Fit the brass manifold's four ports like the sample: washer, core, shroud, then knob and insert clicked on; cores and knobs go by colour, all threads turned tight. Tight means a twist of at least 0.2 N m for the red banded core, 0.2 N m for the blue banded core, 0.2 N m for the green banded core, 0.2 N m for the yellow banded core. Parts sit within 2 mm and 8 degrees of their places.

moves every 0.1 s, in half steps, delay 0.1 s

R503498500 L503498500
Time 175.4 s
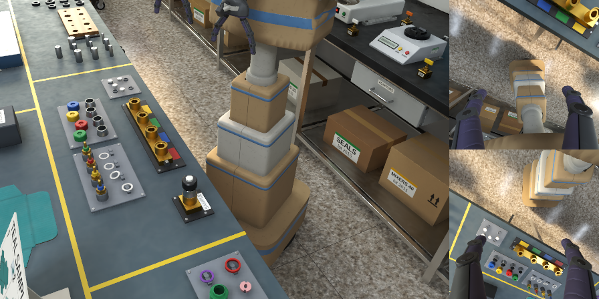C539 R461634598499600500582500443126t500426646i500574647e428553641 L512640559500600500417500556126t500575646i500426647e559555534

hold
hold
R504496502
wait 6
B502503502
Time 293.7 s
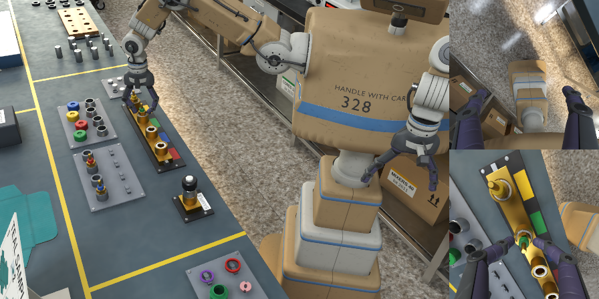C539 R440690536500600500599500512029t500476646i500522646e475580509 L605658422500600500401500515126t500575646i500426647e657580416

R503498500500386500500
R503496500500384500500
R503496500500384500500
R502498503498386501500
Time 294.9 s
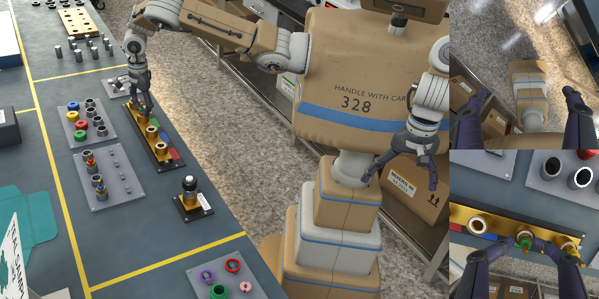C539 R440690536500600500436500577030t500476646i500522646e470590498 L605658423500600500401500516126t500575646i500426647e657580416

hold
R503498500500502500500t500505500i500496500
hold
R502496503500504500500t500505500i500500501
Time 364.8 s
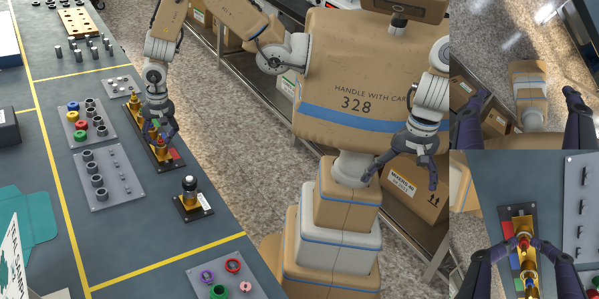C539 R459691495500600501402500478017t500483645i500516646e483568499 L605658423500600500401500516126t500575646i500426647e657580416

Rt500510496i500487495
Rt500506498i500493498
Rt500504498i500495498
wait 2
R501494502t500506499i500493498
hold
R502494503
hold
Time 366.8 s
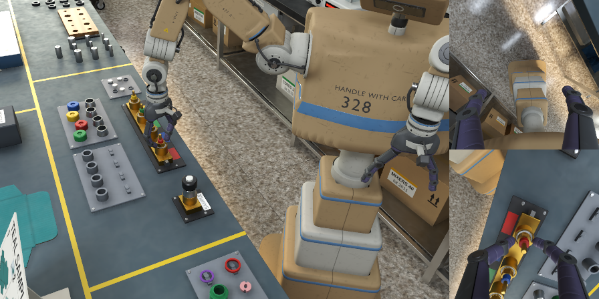C539 R459690496500600501448500414029t500477647i500522647e484567495 L605658422500600500401500516126t500575646i500426647e657580416

R504496502500392500500
R503496500500392500500
R501496502500394500500e499504481
R501498502500390500500
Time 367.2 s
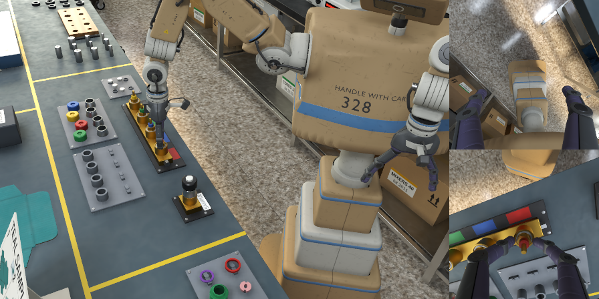C539 R459690496500600500528500404029t500477647i500522647e484568491 L605658423500600500401500516126t500575646i500426647e657580416

R501498502500392500500e497506480
R503496500500392500500
R504496502500394500500
R504498502500390500500e499508481
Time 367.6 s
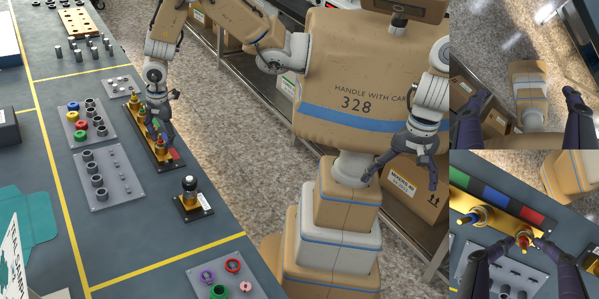C539 R459690495500600500589500455029t500477647i500522647e484568488 L605658422500600500401500516126t500575646i500426647e657580416

R502498503500392500500
R501496502500392500500e499508481
R501496502498392501500
R502496503500394500500e499508481
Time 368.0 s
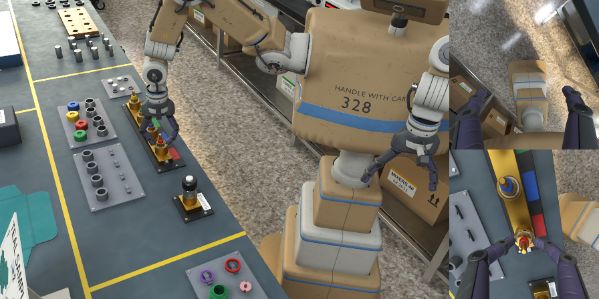C539 R459690496500600500594500535029t500477647i500522647e484569484 L605658422500600500401500516126t500575646i500426647e657580416

R504496502500392500500
R503496500500398500500e499510481
R501498502500438500500
hold
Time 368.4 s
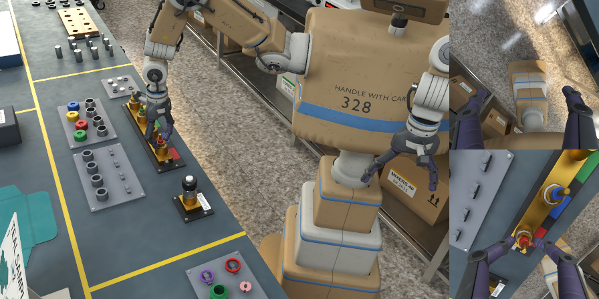C539 R460690496500600500550500587029t500477647i500522647e484570481 L605658422500600500401500516126t500575646i500426647e657580416

hold
R504496502
Rt500506500i500495500
hold
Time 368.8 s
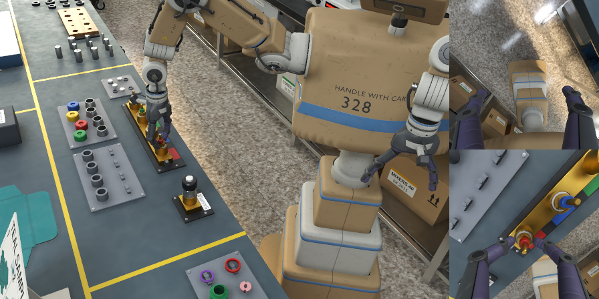C539 R459690496500600500541500591029t500477647i500522647e484571480 L605658423500600500401500516126t500575646i500426647e657580416

Rt500506500i500495500
Rt500506500i500494500
Rt500501500i500497500
Rt500512495i500484493
Rt500522488i500469483
Rt500531483i500459474
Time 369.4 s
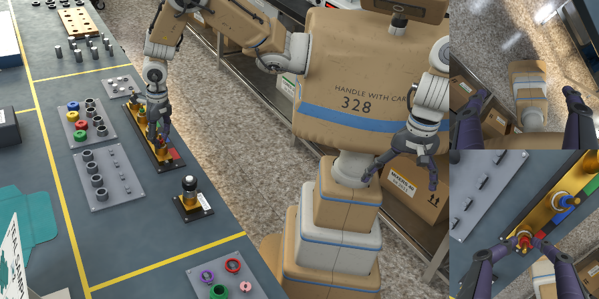C539 R459690496500600500541500591018t500483647i500517647e484570480 L605658422500600500401500515126t500575646i500426647e657580416

R502496503500506500500t500529483
R502496503500546500500t500529484
R502496503500588500500e500498513
R502496503500608500500
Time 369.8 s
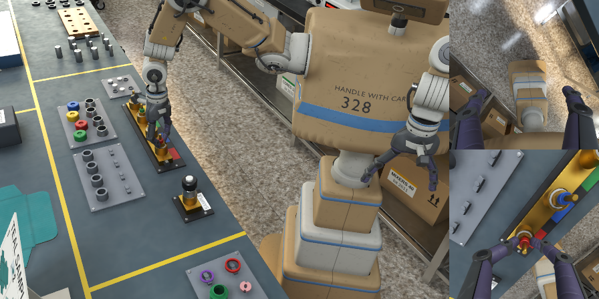C539 R459691496500600500561500579015t500484646i500516646e484570482 L605658422500600500401500516126t500575646i500426647e657580416

R502496503500612500500e499496516
R504496502498610501500
R504496502500612500500
R504496502500610500500e498498511
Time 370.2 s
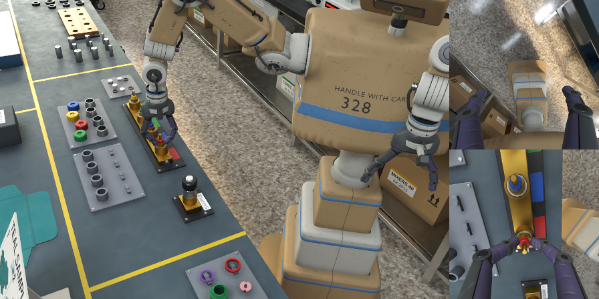C539 R459691496500600499600500507015t500484646i500516646e484569487 L605658422500600500401500516126t500575646i500426647e657580416

R504496502500610500500
R504496502500610500500
R504494502500610500500e498498514
R504494502500612500500
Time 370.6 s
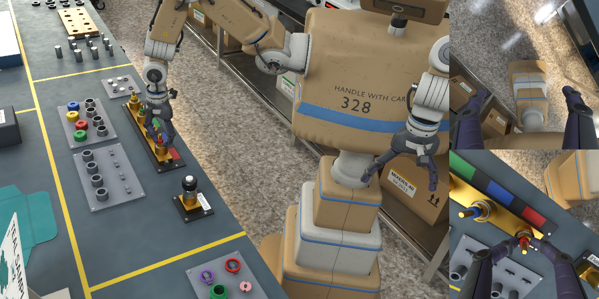C539 R459691496500600500579500439015t500484646i500516646e484568489 L605658422500600500401500516126t500575646i500426647e657580416

R503496500500610500500
R503496500500612500500e499500516
R503494500498602501500
R503494500500564500500
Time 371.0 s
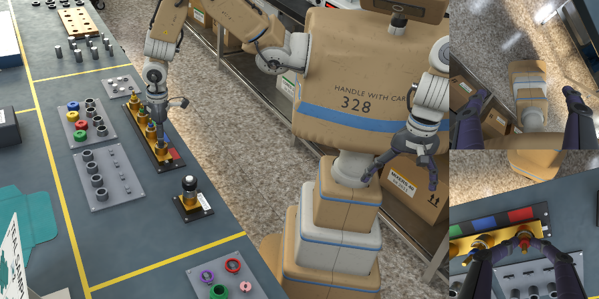C539 R459691496500600500507500400015t500485646i500516646e484568493 L605658423500600500401500516126t500575646i500426647e658580416

R503496500500524500500
hold
hold
Rt500522489i500468483
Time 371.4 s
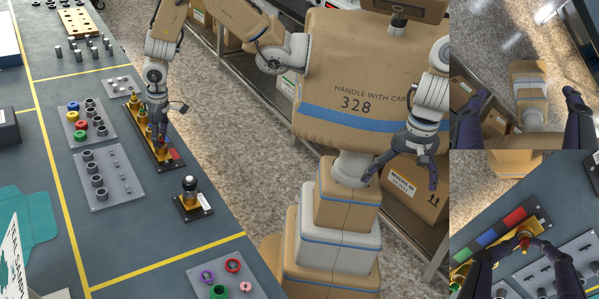C539 R459691496500600500479500402016t500484646i500516646e484568494 L605658423500600500401500515126t500575646i500426647e658580416

Rt500508497i500488496
R503494500t500499500i500501500
R503492500t500497500i500503500
R502484503t500496500i500505500
R502474503t500487500i500514500
R501466502t500488500i500512500
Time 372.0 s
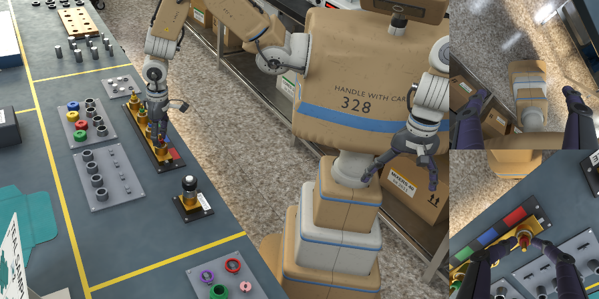C539 R460688496500600500479500402028t500478646i500522647e486566494 L605658422500600500401500516126t500575646i500426647e657580416

R502458499i500508500e524478492
R492450486499498498500t500498500
R481448467499494498500e520480520
R463450440500490500500e504494539
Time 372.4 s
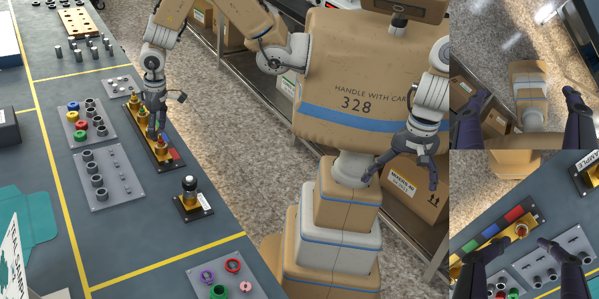C539 R457678492500600500480500402044t500469646i500530647e491560495 L605658422500600500401500516126t500575646i500426647e657580416

R448456419500490500500e483514527
R441466410500490500500e465532506
R441476407500490500500e456542488
R452488418500490500500e462540466
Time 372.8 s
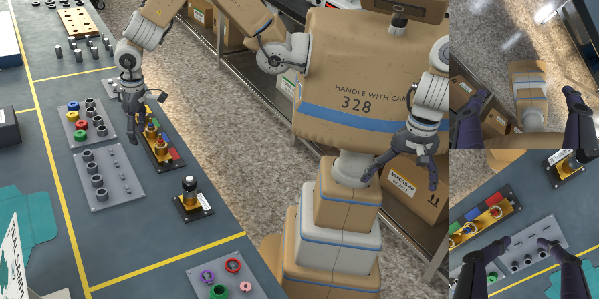C539 R444671473501600500488500401043t500470646i500530647e485565498 L605658422500600500401500516126t500575646i500426647e657580416

R464496437500490503500
R477502462500490503500
R489508481498492501500
R495506494
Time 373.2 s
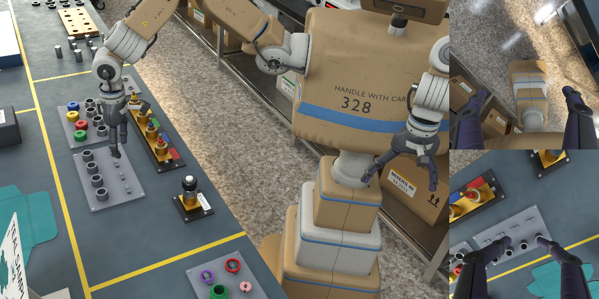C539 R438672463500600500495501400043t500470646i500530647e482570492 L605658422500600500401500516126t500575646i500426647e657580416

hold
hold
R504496502
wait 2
B498499500
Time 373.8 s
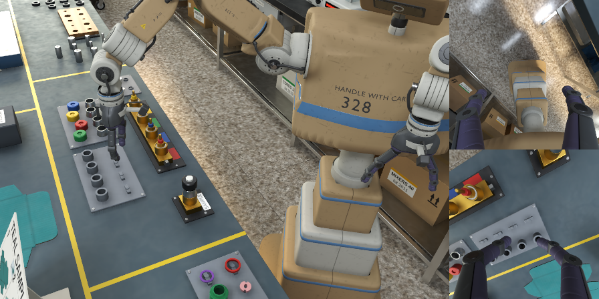C539 R437672462500600500496500400043t500470646i500530647e481571491 L605658422500600500401500516126t500575646i500426647e657580416

B493495500
B485490500
B477484501
B469479501
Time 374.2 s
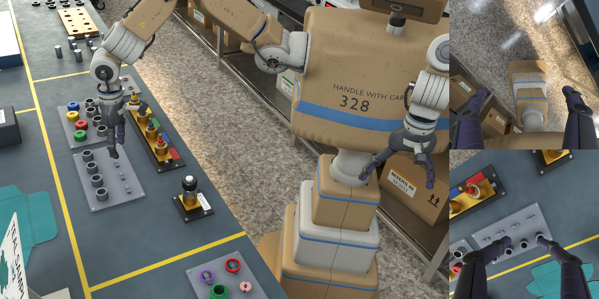C539 R435672467500600500496500400043t500470646i500530647e478571498 L603658427500600501401500515126t500575646i500426647e654580423

B464476500
B459473500
B456471501
B454469501
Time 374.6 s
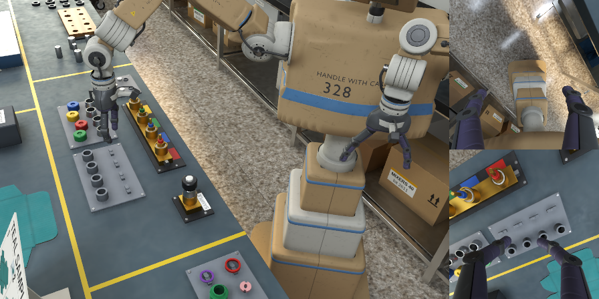C539 R427672485500600500496500400043t500470646i500530647e469571516 L594658446500600500401500515126t500575646i500426647e645580442

B454468501
B455469501
B458472500
B462474500
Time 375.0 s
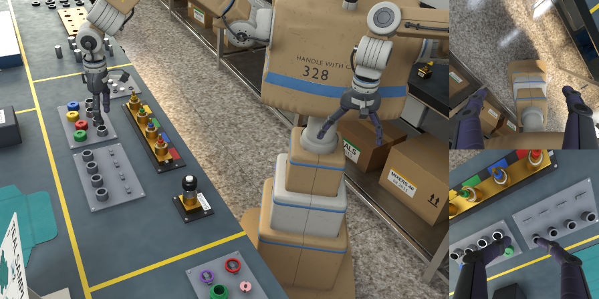C539 R417673504500600500496500400043t500470646i500530647e461571533 L585658465500600500401500515126t500575646i500426647e638580459

B467478501
B473482501
B481487500
B489492500
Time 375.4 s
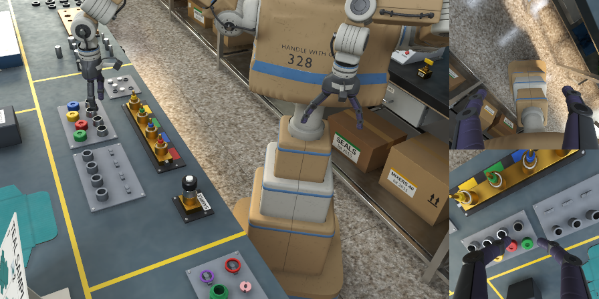C539 R409672521500600500496500400043t500470646i500530647e453571550 L577658483500600500401500515126t500575646i500426647e629580477

hold
hold
hold
hold
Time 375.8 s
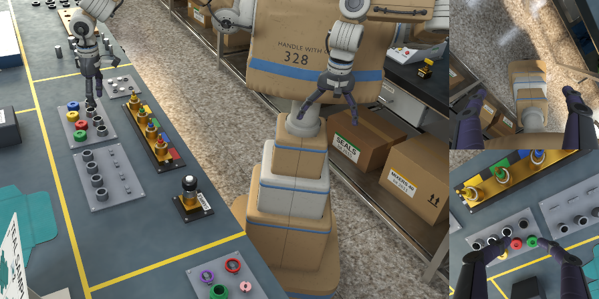C539 R408672523500600500496500400043t500470646i500530647e452571551 L576658484500600500401500515126t500575646i500426647e629580478

hold
hold
hold
hold
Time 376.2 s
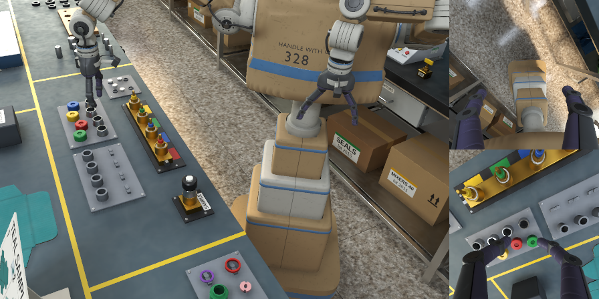C539 R408672523500600500496500400043t500470646i500530647e452571552 L576658484500600500401500515126t500575646i500426647e629580478

hold
hold
R502510503
R502526503
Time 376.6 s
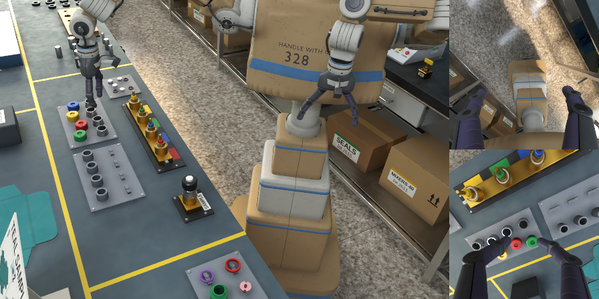C539 R408672523500600500496500400043t500470646i500530647e452571552 L576658484500600500401500515126t500575646i500426647e629580478

R501542502
R501552502
R502554503
R502552503
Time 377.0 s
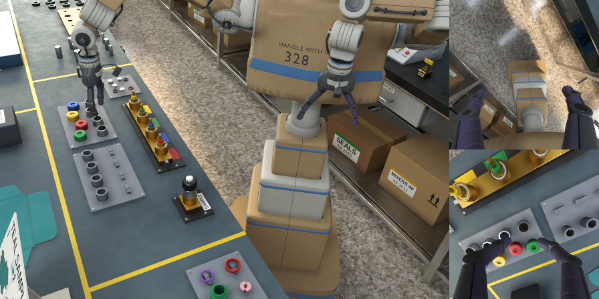C539 R408682523500600500496500400043t500470646i500530647e448576551 L576658484500600500401500515126t500575646i500426647e629580478

R502540503
R504528502
R504516502
R502510503
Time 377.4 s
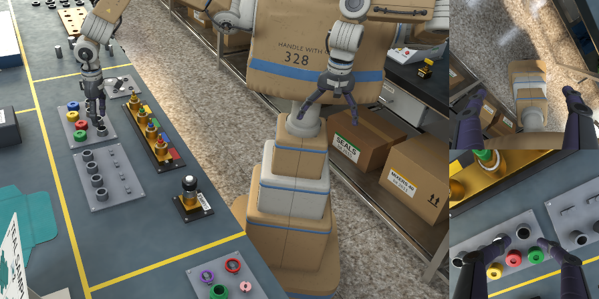C539 R408692523500600500496500400043t500470646i500530647e444583550 L576658484500600500401500515126t500575646i500426647e629580478

hold
hold
hold
R501510502
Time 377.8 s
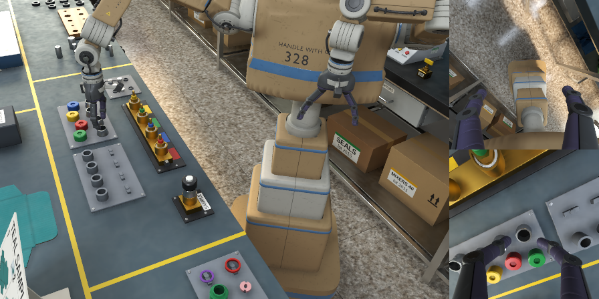C539 R408693523500600500496500400043t500470646i500530647e444584550 L576658484500600500401500515126t500575646i500426647e629580478

R501524502
R502528503
R502524503
R504516502
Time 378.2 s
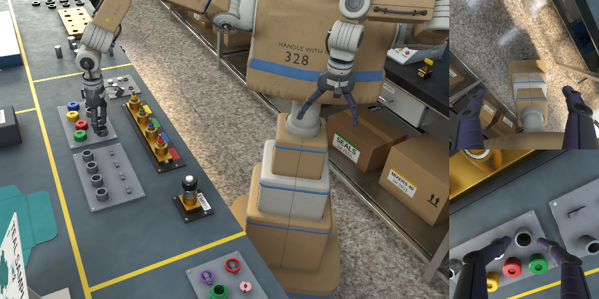C539 R408700523500600500496500400043t500470646i500530647e442588549 L576658484500600500401500515126t500575646i500426647e629580478

R503508500
R503502500
hold
R502496503
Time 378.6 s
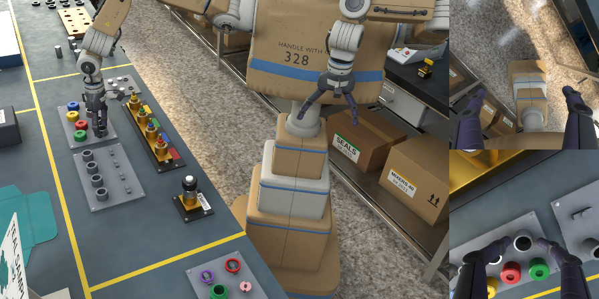C539 R408701523500600500496500400043t500470646i500530647e441589549 L576658484500600500401500515126t500575646i500426647e629580478

hold
Rt500506500i500495500
hold
Rt500506500i500495500
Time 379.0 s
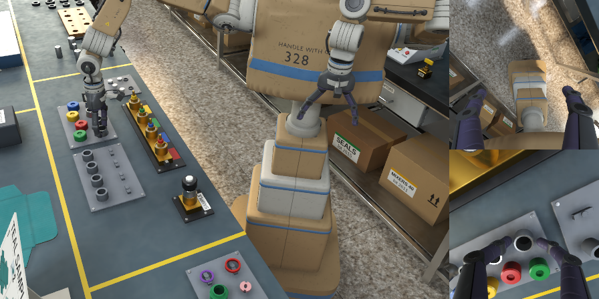C539 R408701523500600500496500400036t500474646i500527647e441589549 L576658484500600500401500515126t500575646i500426647e629580478

Rt500506500i500495500
Rt500506500i500495500
Rt500503500i500495500
Rt500504498i500494498
Rt500508497i500488496
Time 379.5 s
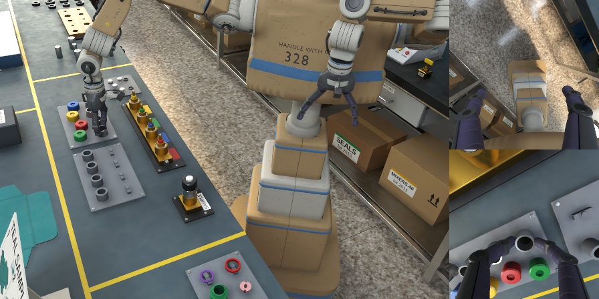C539 R408701523500600500496500400030t500478647i500524647e441589549 L576658484500600500401500515126t500575646i500426647e629580478

Rt500512496i500483494
Rt500511496
R504492502t500512496e503498490
R504482502i500483494
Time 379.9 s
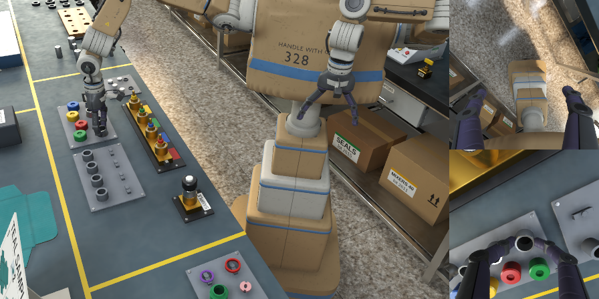C539 R408701523500600500496500400027t500479646i500523646e442589548 L576658484500600500401500515126t500575646i500426647e629580478

R506474501
R518466494
R538460484499498498500
R560452473500496500500
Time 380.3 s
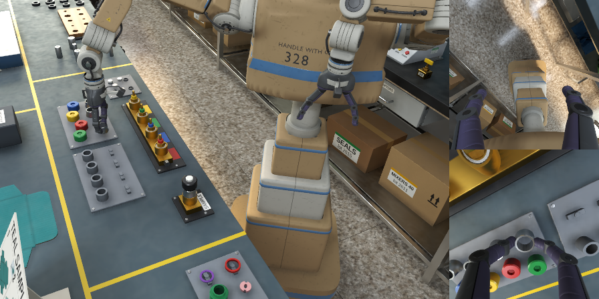C539 R410697522500600500496500400027t500479646i500523646e443585549 L576658484500600500401500515126t500575646i500426647e629580478

R579448462502496499500
R594446453502496499500e535452479
R604446448500496500500e532458486
R611450448499496498500e516480498
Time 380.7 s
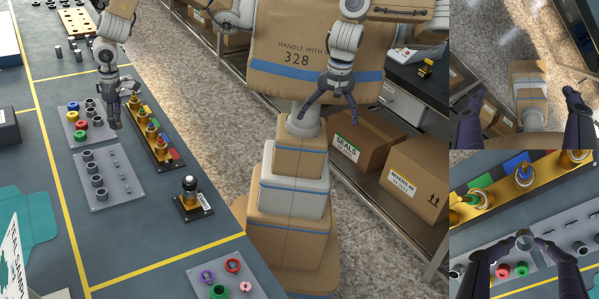C539 R425686514500600500499500400027t500479646i500523646e450575547 L576658484500600500401500515126t500575646i500426647e629580478

R612454447500496497500e505494496
R602464450500496497500e503502480
R590476456500496497500e503508470
R569494466499496498500e502510466
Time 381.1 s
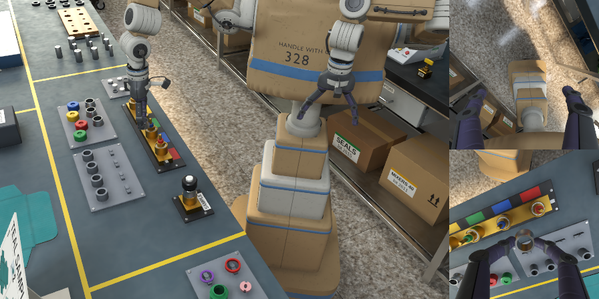C539 R451676500500600500503500400027t500479646i500523646e453572544 L576658484500600500401500515126t500575646i500426647e628580478

R551510478e503510463
R527520490499498498500e500514470
R509524498
R501520502
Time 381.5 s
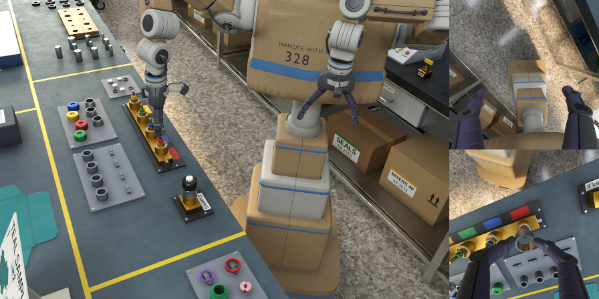C539 R459680496500600500505500400027t500479646i500523646e453574538 L576658484500600500401500515126t500575646i500426647e628580478

R501510502500500500500
R503502500
hold
hold
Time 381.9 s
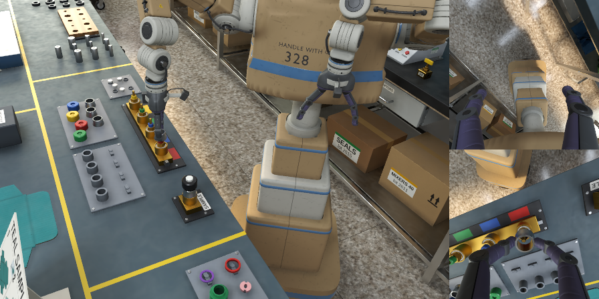C539 R459682495500600500505500400027t500479646i500523646e453575537 L576658484500600500401500515126t500575646i500426647e628580478

hold
hold
R502498503
hold
R502498503
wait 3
R501508502
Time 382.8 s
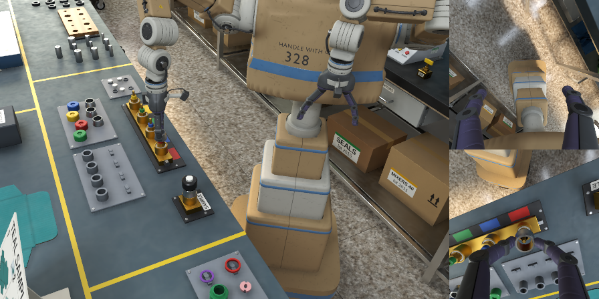C539 R459683496500600500505500400027t500479646i500523646e452575537 L576658484500600500401500515126t500575646i500426647e628580478

R502522503
R502524503
R502518503
R501512502
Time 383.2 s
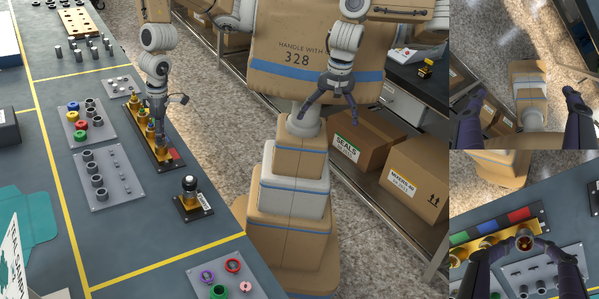C539 R459687496500600500505500400027t500479646i500523646e451578535 L576658484500600500401500515126t500575646i500426647e628580478

R501506502
R502502503
hold
hold
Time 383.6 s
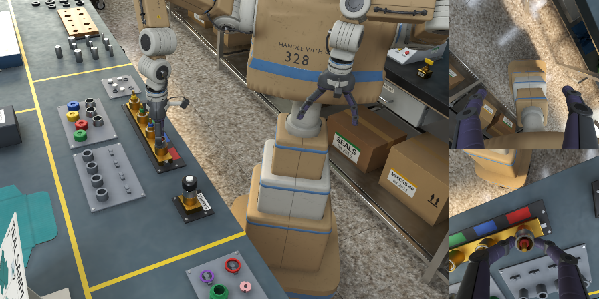C539 R459689496500600500505500400027t500479646i500523646e451579534 L576658484500600500401500515126t500575646i500426647e628580478

hold
Rt500506499i500491498
R503496500t500501500i500499500
Rt500498500i500502500
Rt500496500i500504500
Rt500491500i500507500
Rt500492500i500507500
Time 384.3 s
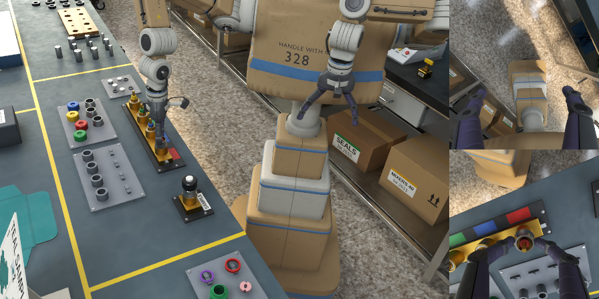C539 R459689496500600500505500400036t500474647i500526647e451579534 L576658484500600500401500515126t500575646i500426647e628580478

Rt500495499i500504500
Ri500501500
hold
hold
R501488502
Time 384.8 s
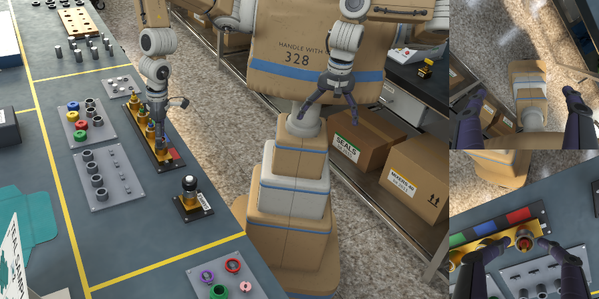C539 R459689496500600500505500400045t500469646i500530647e451579534 L576658484500600500401500515126t500575646i500426647e628580478

R501474502
R494462509
R480456520
R456460535
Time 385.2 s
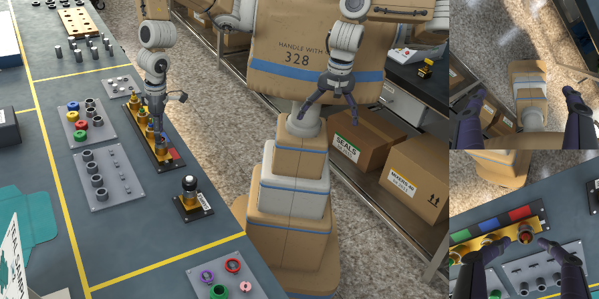C539 R457683497500600500505500400045t500469646i500530647e451576540 L576658484500600500401500515126t500575646i500426647e628580478

R428474551
R409490565
R401500571e484510559
R397508573e490510544
